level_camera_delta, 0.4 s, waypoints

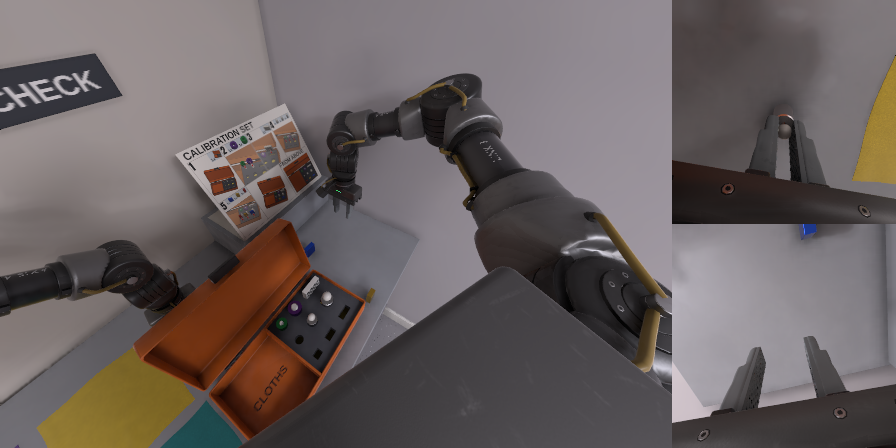R 23 545 550, 0 100 0, -80 0 60, 40. L -411 661 228, -1 100 0, -69 0 -72, 13. Base. Head -30 48. Camera 707, 0 74 67, 100 0 0

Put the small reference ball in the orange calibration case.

R403531455481500514500 L492343506500500500487 B500500500
